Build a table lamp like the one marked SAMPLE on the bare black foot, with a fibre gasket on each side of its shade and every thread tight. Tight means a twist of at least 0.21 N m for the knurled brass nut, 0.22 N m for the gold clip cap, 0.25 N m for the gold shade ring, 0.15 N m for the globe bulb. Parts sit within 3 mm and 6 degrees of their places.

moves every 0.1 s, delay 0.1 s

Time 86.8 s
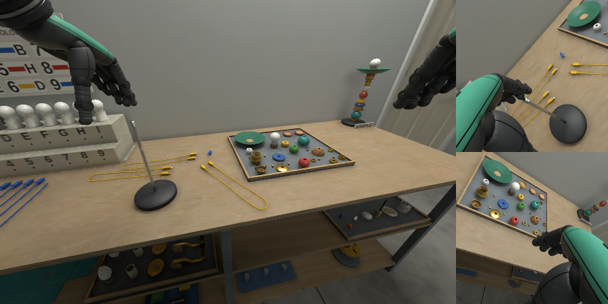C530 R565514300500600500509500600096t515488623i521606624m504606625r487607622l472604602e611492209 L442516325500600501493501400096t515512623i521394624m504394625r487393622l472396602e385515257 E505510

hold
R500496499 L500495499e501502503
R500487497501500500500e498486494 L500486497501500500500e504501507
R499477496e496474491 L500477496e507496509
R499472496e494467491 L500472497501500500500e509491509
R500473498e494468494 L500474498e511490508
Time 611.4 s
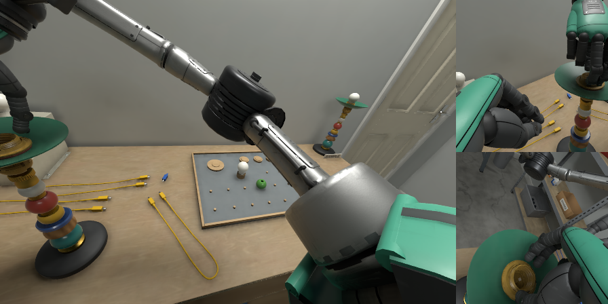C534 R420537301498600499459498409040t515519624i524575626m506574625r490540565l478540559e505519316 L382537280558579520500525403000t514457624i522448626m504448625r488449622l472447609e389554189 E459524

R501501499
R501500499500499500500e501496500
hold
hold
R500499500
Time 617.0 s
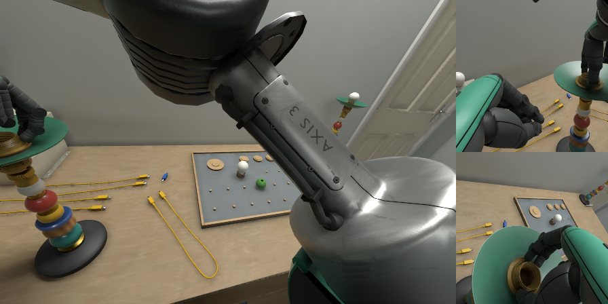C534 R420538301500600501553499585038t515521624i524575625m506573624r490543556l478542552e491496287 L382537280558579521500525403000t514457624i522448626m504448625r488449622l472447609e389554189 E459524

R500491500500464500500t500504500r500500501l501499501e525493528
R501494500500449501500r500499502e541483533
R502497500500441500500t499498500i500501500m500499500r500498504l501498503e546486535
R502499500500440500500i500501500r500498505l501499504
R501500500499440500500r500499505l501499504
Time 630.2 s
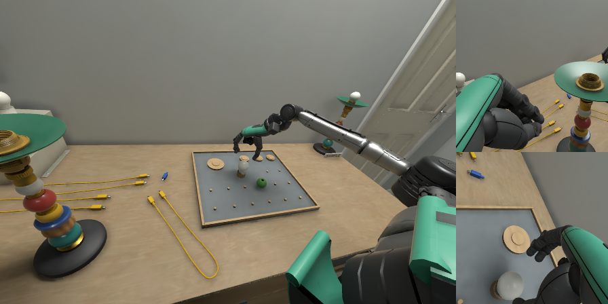C534 R530588380500600500415500553059t515510624i524584625m507584625r490540566l479539560e601539302 L382536279558579520500525403000t514457624i522449626m504448625r488449622l472447609e389554189 E459524

hold
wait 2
R500499500
hold
R500505500
R500512500
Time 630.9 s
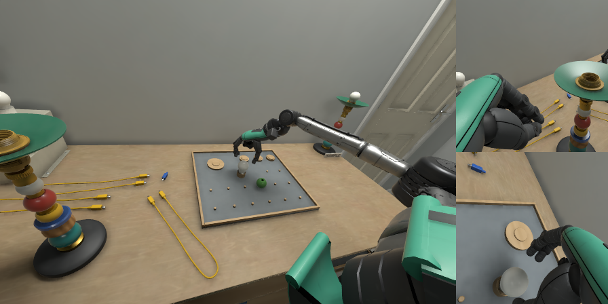C534 R530590380500600500415500553059t515510624i524584625m507584625r490540566l479539560e602539302 L383536279558579520500525403000t514457624i522449626m504448625r488449622l472447609e389554189 E459524

R501517500
R501517500
R500515500
R500511499
R500507499
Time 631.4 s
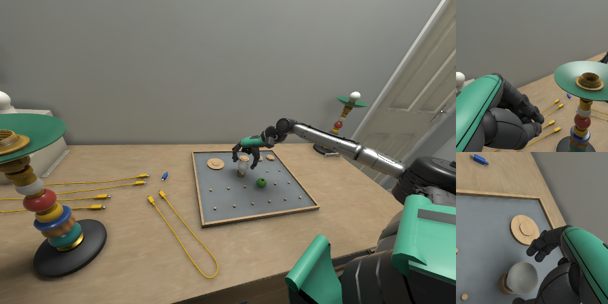C534 R531598380500600500415500553059t515510624i524584625m507584625r490540566l479539560e601539303 L383536279558579520500525403000t514457624i522449626m504448625r488449622l472447609e389554189 E459524

hold
hold
Rt500503500i500499500m500499500 Li499503499
Rt500506500i500495500m500495500
Rt500506500
Rt500505500i500495500m500495500
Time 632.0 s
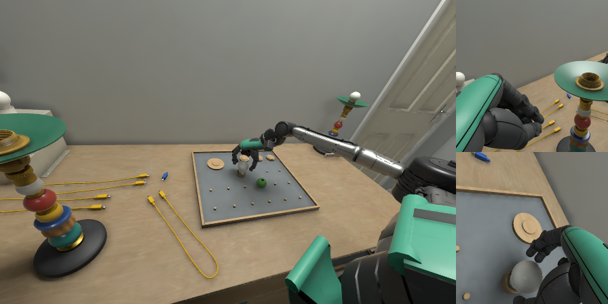C534 R531599380500600500415500553052t515514624i524581625m507581625r490540566l479539560e601539303 L383536279558579520500525403000t514457624i521449626m504448625r488449622l472447609e389554189 E459524

Rt500504500i500495500m500495500
Rt500503500i500495500
Rt500503500i500495500m500496500
Rt500503500i500495500m500496500
Rt500499500i500495500m500496500
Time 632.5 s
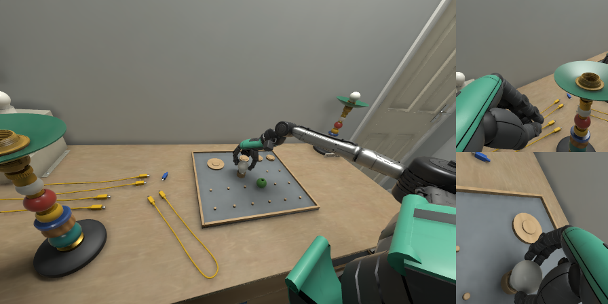C534 R531599380500600500415500553042t515518624i524574625m507575625r490540566l479539560e601539303 L383536279558579520500525403000t514457624i521449626m504448625r488449622l472447609e389554189 E459524

Rt500504500i500499500m500499500l500500499
Rt501511498i499497499m499498499r500500497l500500497
Rt501517497i499495499m499496499
Rt501515497m500495498r500500497l501500497
Ri499491498m500492498r500500497l501501498
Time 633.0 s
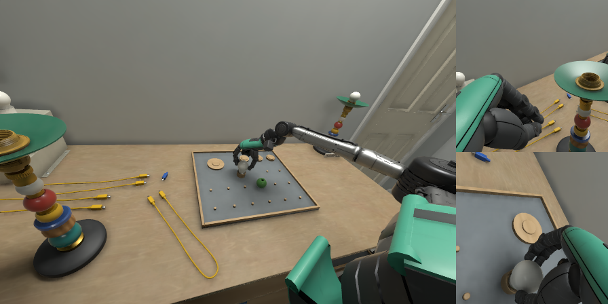C534 R531599380500600500415500553039t515520624i524574625m506574625r490540563l479539557e601539303 L383536279558579520500525403000t514457624i521449626m504448625r488449622l472447609e389554189 E459524

Rl501501498
Rr500500497l500500498
Rt501514498i499492499l500500498
Rr500501497l500500498
hold
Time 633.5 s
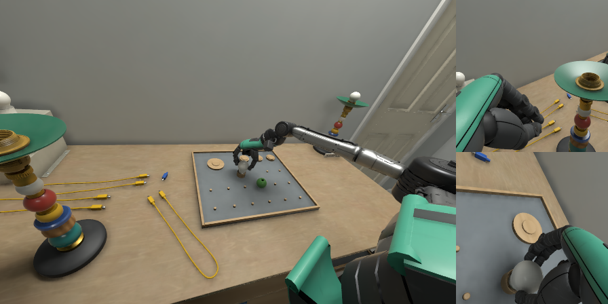C534 R531599380500600500415500553039t515519624i524573625m506573625r490540559l479540554e601539303 L383536279558579520500525403000t514457624i521449626m504448625r488449622l472447609e389554189 E459524

Rt501515497r500501498l500501498
hold
Rr500501498
R500499500
R500490500
R500477500
R499463499
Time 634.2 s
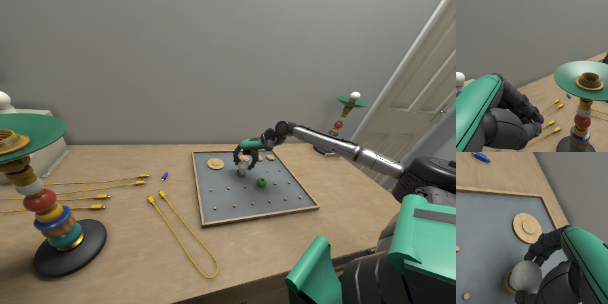C534 R531598379500600500415500553039t515519624i524573626m506573625r490542556l478541552e601539302 L383536279558579520500525403000t514457624i521449626m504448625r488449622l472447609e389554189 E459524

R498452497500499500500 Li500502499
R498446496
R497444496
R495445496
R495445496500499499500
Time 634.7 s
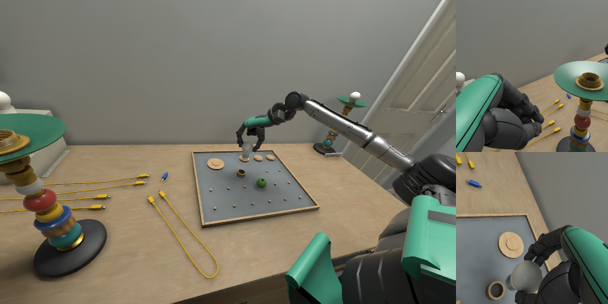C534 R529573378500600500415499553039t515519624i524573626m506573625r490542556l478541552e601537303 L383536279558579520500525403000t514457624i522448626m504448625r488449622l472447609e389554189 E459524

R495445496
R495445496
R495445495
R495445495e484483513
R490448492500499500500e483480513
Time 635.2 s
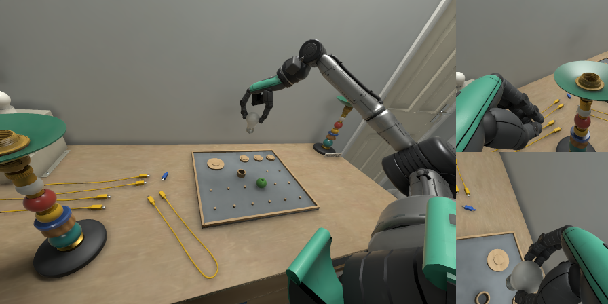C534 R526544376500600500415500552039t515519624i524573626m506573625r490542556l478541552e596532309 L383536279558579520500525403000t514457624i522448626m504448625r488449622l472447609e389554189 E459524

R484450488500498500500e482477511
R475459481500497499500
R467467476500497499500
R461479472500497500500
R458489469500496500500
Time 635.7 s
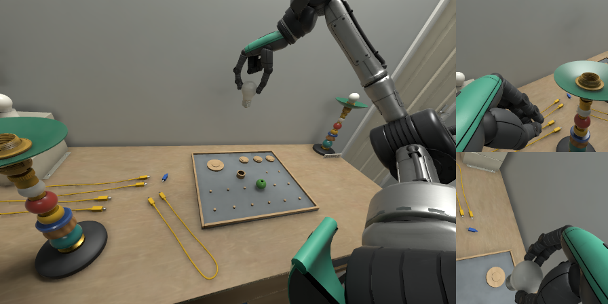C534 R515521369500600500413500549039t515519624i524573626m506573625r490542556l478541552e586523315 L382537280558579520500525403000t514457624i522448626m504448625r488449622l472447609e389554189 E459524

R457496467500496500500e487489505 Li499503499
R456499467500496500500e487488504
R456500468500496500500e483488506
R456500468500496500500e481489507 Li500503499
R456500468500496501500e479486506
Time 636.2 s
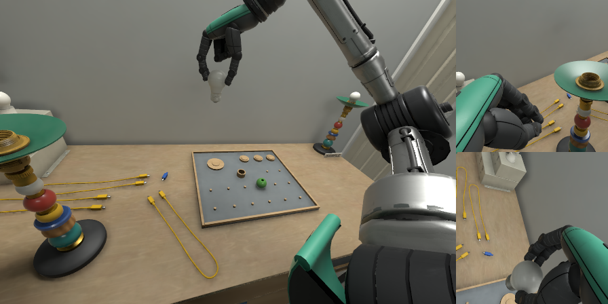C534 R492517352501600500409501542039t515519624i524573626m506573625r490542556l478541552e578515318 L382536279558579520500525403000t514457624i521448626m504448625r488449622l472447609e389554189 E459524

R456501467500496501500
R456501467500496501500
R456500468499496500500
R456500468499495500500e469485503
R456500468500495501500e468483500
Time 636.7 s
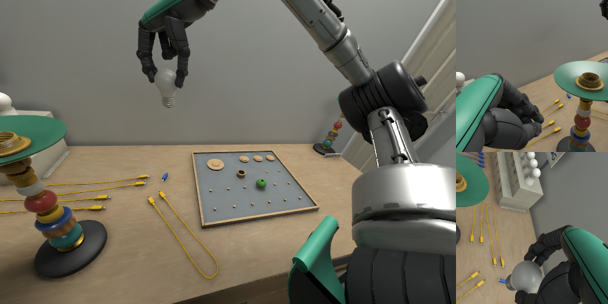C534 R468517335501600500406501535039t515519624i524573626m506573625r490542556l478541552e564508322 L382537280558579520500525403000t514457624i522448626m504448625r488449622l472447609e389554189 E459524

R457500468500496501500e466484499
R457499467500496500500e463486498
R456500467500496501500e462487496
R456502468500496501500e461489494
R456504468500496501500e461491492
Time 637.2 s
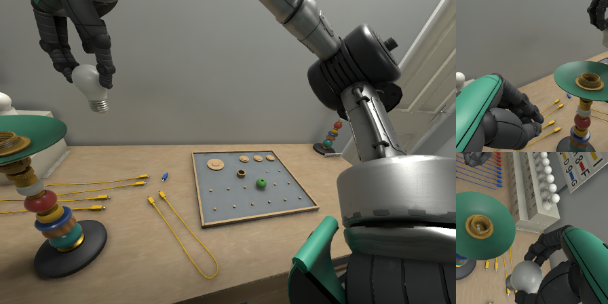C534 R442517316500600500404500527039t515519624i524573626m506573625r490542556l478541552e541499320 L382537279558579520500525403000t514457624i522448626m504448625r488449622l472447609e389554189 E459524

R457506468500496500500e460493490
R463509472500497500500e466496491
R471511479500498501500e475499493
R484508488t500515497m500494498r499501499l500501499
R495504496500499501500
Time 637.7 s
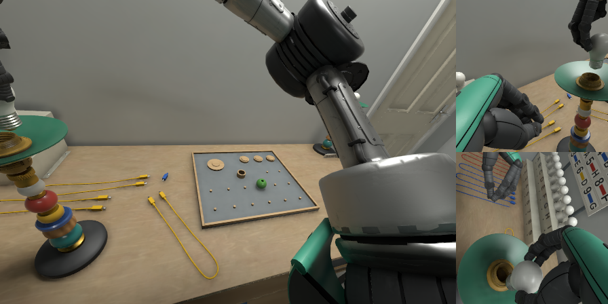C534 R422522302501600500402501521039t515519624i524573626m506573625r490542556l478541552e524497316 L382537279558579520500525403000t514457624i522448626m504448625r488449622l472447609e389554189 E459524

R500499500
hold
hold
hold
R498501498
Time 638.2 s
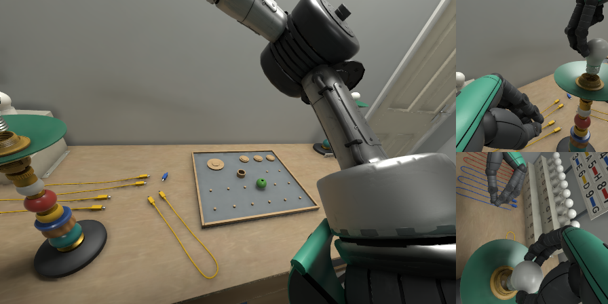C534 R421522301500600500402500521039t514520624i524573626m506574625r489543556l478542551e524497315 L382536279558579520500525403000t514457624i522448626m504448625r488449622l472447609e389554189 E459524

R496501497
R497501498
R499500499
hold
hold
R500502500
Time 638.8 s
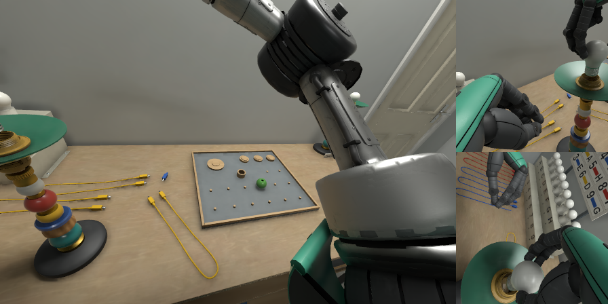C534 R420522300500600500402500521039t514520624i524573626m506574625r489543556l478542551e523497315 L382536279558579520500525403000t514457624i522448626m504448625r488449622l472447609e389554189 E459524

R500504500
R501507500
R501508500
R501509500
R500508500
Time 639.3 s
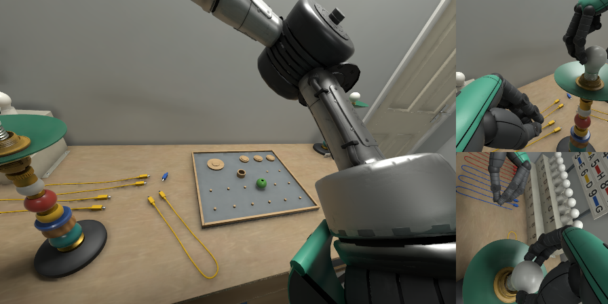C534 R420526300500600500402500521039t514520624i524573626m506574625r489543556l478542551e524498316 L382536279558579520500525403000t514457624i522448626m504448625r488449622l472447609e389554189 E459524

R500505500t502514497
Lt502496499i499504499
hold
hold
R500502499500515500500 Lt501497499
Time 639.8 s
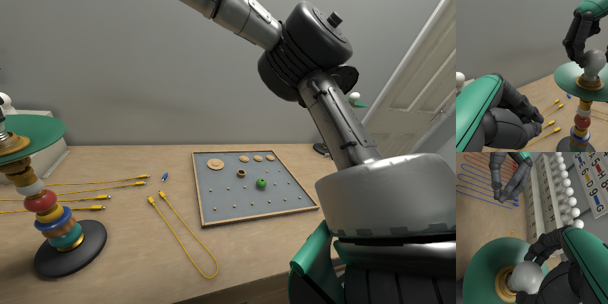C534 R420527301500600500402500521039t514519624i524572625m506573625r489543556l478542551e524499317 L382536279558579520500525403000t514457624i521448626m504448625r488449622l472447609e389554189 E459524

R499502499500531500500e494479484 Li500503499
R498502499500542499500
R498503499501547499500
R498503500501549499500t504515497m500494499e473479467
R498503500501550500500
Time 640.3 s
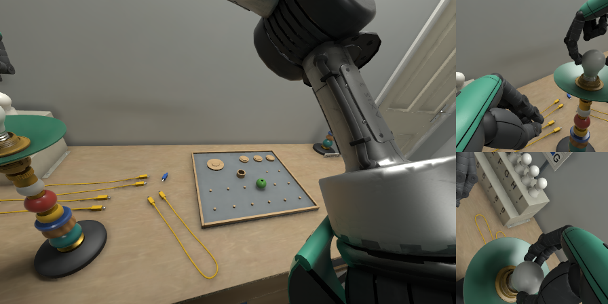C534 R420527301500600500434500575039t513519624i524572625m506573624r489543556l478542551e519490308 L382537279558579520500525403000t514457624i521449626m504448625r488449622l472447609e389554189 E459524

R498503500501550500500
R497502500501550499500
R497502500501550499500e455517473
R497502500501548500500
R498504501500540499500t506515498
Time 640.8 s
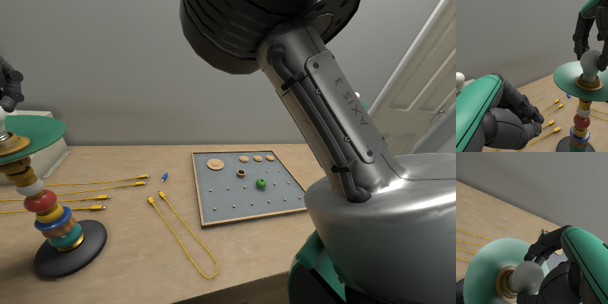C534 R419527301500600500519500598039t512519624i523572625m506574625r489543555l478542551e500489292 L382537279558579520500525403000t514457624i521449626m504448625r488449622l472447609e389554189 E459524

R499504500500531499500
R499504500500525499500
R497503500500516500500 Lt501497499
Li500502499
hold
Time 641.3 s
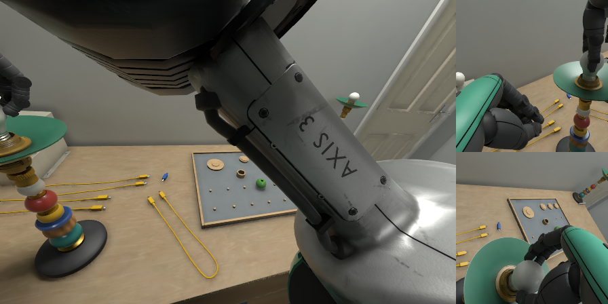C534 R420527302500600500560500580039t514520624i524573626m506574625r489543555l478542551e488493276 L382537280558579520500525403000t514457624i521449626m504448625r488449622l472447609e389554190 E459524

R498503501500500500500
R498503500
hold
hold
R499503500501492499500t504511499i499493499m500494499
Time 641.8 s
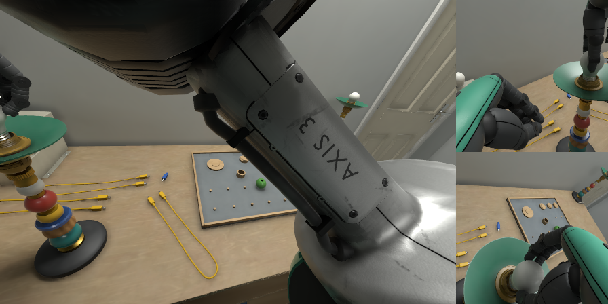C534 R420527302500600500560500580039t514520624i524573626m506574625r489543555l478542551e487493275 L382537280558579520500525403000t514457624i522448626m504448625r488449622l472447609e389554189 E459524

R501502499501481499500t501504500i500497500m500498500e519485515
R501502500501464499500t499500500i500501500m500501500e532484537
R500502501500450500500t499499500i500501500m500502500e540490553
R500499500499442501500t499499500i500502500m500502500e545496555
R501498500499440501500t499499500i500503500m500503500
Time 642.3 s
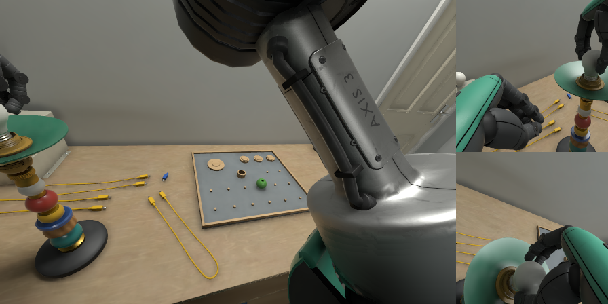C534 R420528301501600502495499600043t515517625i523574626m506576625r489543555l478542551e504487294 L382537279558579520500525403000t514457624i522448626m504448625r488449622l472447609e389554189 E459524

R502498499499439501500t499497500i500506500m500504500r500500501l500500501
R501498499499439500500t499497500r500499504l500498504e542517543
R501498500499439500500i500503500r501497505l500499503 Li499503499
R501499500499439501500t500499500r500498506l501499504e526531534
R500499500499440501500t501500500
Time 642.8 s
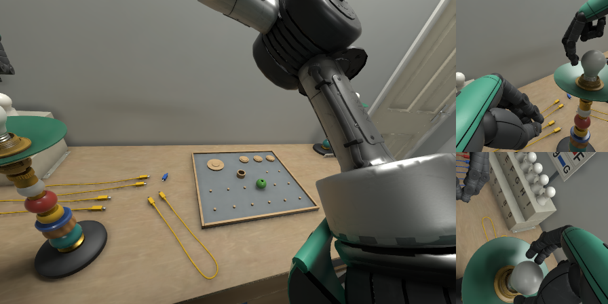C534 R420528301500600501413499550051t514514625i523580626m506579625r490540560l478541554e520494312 L382537280558579520500525403000t514457624i521448626m504448625r488449622l472447609e389554189 E459524

R500498500499441501500r500500502l501498504 Li500503499
R500498501499440500500r500500502e487532511
R500499501498439500500r500500502l501499503
R499499500498439501500r500500502l500500502
R499499500498440501500r500500502e453511480
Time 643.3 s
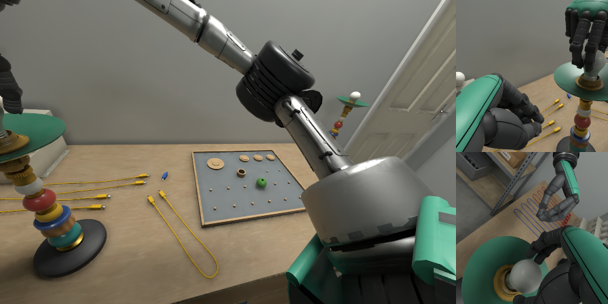C534 R421527301499600500415499447051t515514625i523580626m506580625r490540564l479539559e518510320 L383536279558579520500525403000t514457624i522448626m504448625r488449622l472447609e389554189 E459524

R500499499499451500500 Le500498498
R500499498499467500500
R501499498499483500500
R501501500500494500500
hold
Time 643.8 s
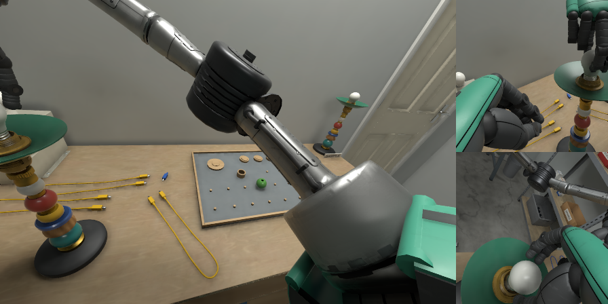C534 R420528301499600498464498407051t515514625i523580626m506580625r490540566l478539560e500512310 L382536279558579520500525403000t514457624i522448626m504448625r488449622l472447609e389553189 E459524

hold
R500499499t500502500i500498500m500499500
R500498499500500499500t500505500i500495500m500495500
R501498499t500505500i500495500
Rt500505500i500494500m500495500
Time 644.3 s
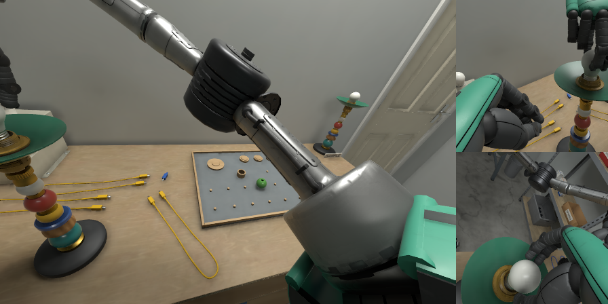C534 R420527301500600498464498407045t515516625i523577626m506577625r490540566l478539560e499512309 L382536279558579520500525403000t514457624i522448626m504448625r488449622l472447609e389553189 E459524

Rt500504500m500496500
Rt500504499i500498499m500499499
Rt501509498i500496499m500497499r500500498l501500498
Rt501514497i499493498m500495498r500500497
Rm500495499l501501497
Rt501514498i499491499m500494499r500500497
R500499500500501500500r500500497l501500497
R500499500500508500500l500500498
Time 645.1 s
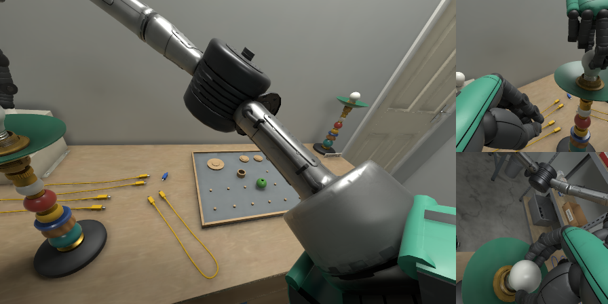C534 R420527301500600498463499407038t515520624i524574625m506573625r490540562l479540556e499512309 L382536279558579520500525403000t514457624i522448626m504448625r488449622l472447609e389553189 E459524

R501500500500519500500r500500497l500500498
R501500500501537500500e540498526
R501500500501552500500t502512498i499494499m500496499r500501497l500501498 Lt502496499i499504499
R502501500501559501500t502511498l500501498
R502502499501561501500t502510498i499495499m500497499r500501498l500501498e541475506
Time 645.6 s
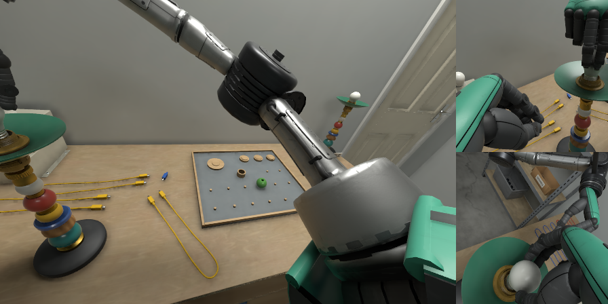C534 R420527301500600500423500436038t514520624i524573626m506572625r490540559l479540554e513510318 L383536279558579520500525403000t514457624i522448626m504448625r488449622l472447609e389553189 E459524

R501502499500560501500t502509498r500501499l500501498 Lt501497499
R501502499500558500500t502510498m500496499r500501499 Li500503499
R501503499501559500500t502512498i499493499m500495499r500501499e500462476
R501503499502560500500t503513498i499492499m500494499r499501499
R501503499502561499500r499502499e474468462
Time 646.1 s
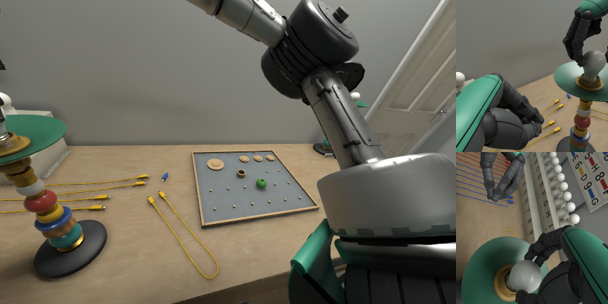C534 R421527301498600500412499548038t514520624i524574625m506573625r490542556l478542551e523491311 L382537279558579520500525403000t514458624i521450626m504448625r488449622l472447609e389553189 E459524

R500503499501561499500t503513498i499491499
R500503499501561499500i499491498e456485455 Li500501499
R500503499502561499500 Lt501497499
R499502498502555498500e450514467
R499502498501549498500 Lt501497499
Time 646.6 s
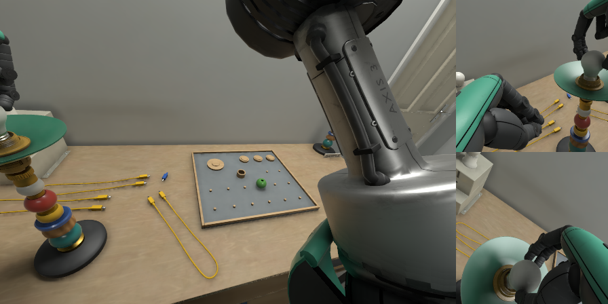C534 R421527301499600502503498600038t515520624i524574625m506573625r490543556l478542551e501487291 L382536279558579520500525403000t513458624i521451625m504448625r488449622l472447609e389553189 E459524

R500504499500543498500e463515464
R500504499500534499500e472505457 Li500499500
R499503498501523499500e481504462
R499502499501511500500
R499503499500503500500
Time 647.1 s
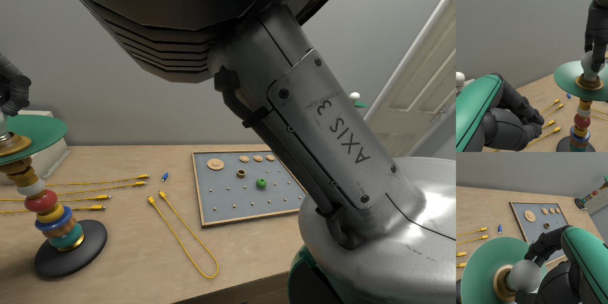C534 R421527301501600502558498581038t515520624i524574625m506573625r490543556l478542551e490491276 L382537279558579520500525403000t513459624i521451625m504448625r488449622l472447609e389554189 E459524

R500503500 Lt501497499
hold
hold
R499503500500491499500t502512498i499493499
R499503501499480499500t501505500i500497500m500498500e516489516
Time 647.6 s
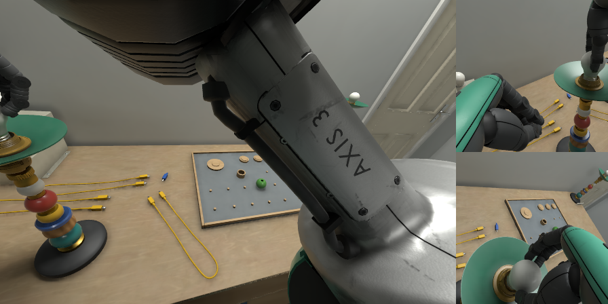C534 R421527301501600502560498580038t515520624i524574625m506573625r490543556l478542551e490490275 L382537280558579520500525403000t513459624i521451625m504448625r488449622l472447609e389554189 E459524

R499503501499463499500t500499500i501500500m500501500e529489539
R499503501499448500500t500499500i500501500e539493554 Lt501497498
R499500500499440501500t500499500i500502500m500502500e545498556
R500498499499439501500t500498500i500503500m500502500 Li501499500
R501497499500439500500t499498500i500503500m500503500
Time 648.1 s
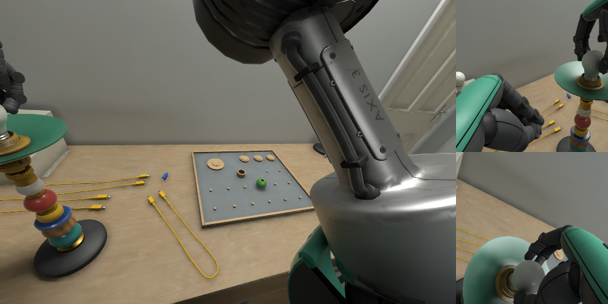C534 R420528301500600501482499598043t516517624i524575625m506575625r490543556l478542551e510487299 L382536279558579520500525403000t513459623i521451625m504449625r488449622l472447609e389553189 E459524

R502498499499439500500t499498500m500502500e540517541
R501498500499439500500m500502500r500499502l500499501 Li500498500
R500499500499439500500r500498506l501498505
R500499501499439501500r500499504l500499504e512535527
R500498501498439501500r501497504l500499503
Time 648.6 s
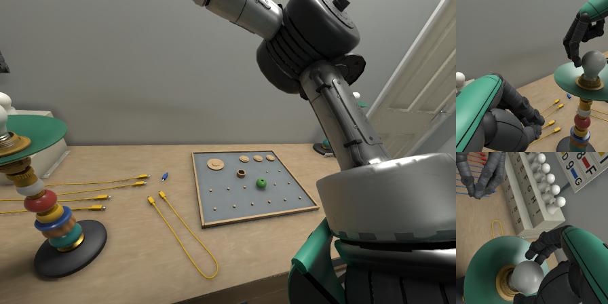C534 R421528300500600501407500537048t515515625i524578625m506578625r490542558l478540552e523497315 L382536279558579520500525403000t513459623i522451625m504449625r488449622l472447609e389553189 E459524

R500498501498439500500m501500500r501498504l501498503
R499499501499439500500
R499499501498439500500r500500502l501499503e460520489
R499500500498441500500r499500502e453506477
R499500499498454500500
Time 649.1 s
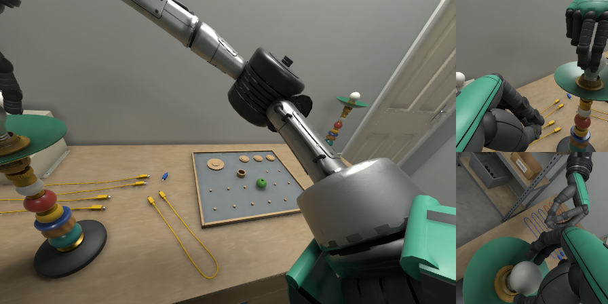C534 R421527301500600500425499434048t515515625i524578625m507578625r491540564l479538558e513512318 L382536279558579520500525403000t513459623i522451625m504449625r488449622l472447609e389553189 E459524

R500499498499470500500r500501501l500501501
R501500499500486500500r500501501
R501499500
R501499501500499500500
hold
